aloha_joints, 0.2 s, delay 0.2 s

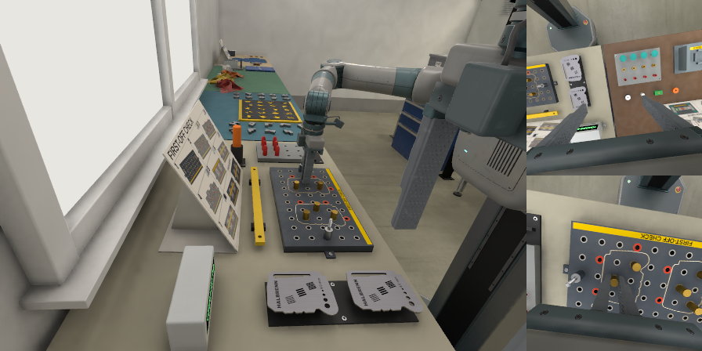R joints 87 49 -96 120 -95 84 -108, 515 -232 20, 0 0 -100, 0 100 0, 17. L joints 123 58 -101 92 108 -107 35, 570 431 313, 0 0 -100, 0 100 0, 128. Torso joints 688. Base. Camera 746 581 485, -9 -87 -49, -100 7 6
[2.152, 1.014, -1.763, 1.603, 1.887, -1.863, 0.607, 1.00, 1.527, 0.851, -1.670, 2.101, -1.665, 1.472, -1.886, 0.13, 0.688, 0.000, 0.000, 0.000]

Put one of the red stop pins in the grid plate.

[2.153, 1.014, -1.763, 1.603, 1.888, -1.864, 0.607, 1.00, 1.529, 0.852, -1.669, 2.102, -1.663, 1.474, -1.886, 0.27, 0.688, 0.000, 0.000, 0.000]
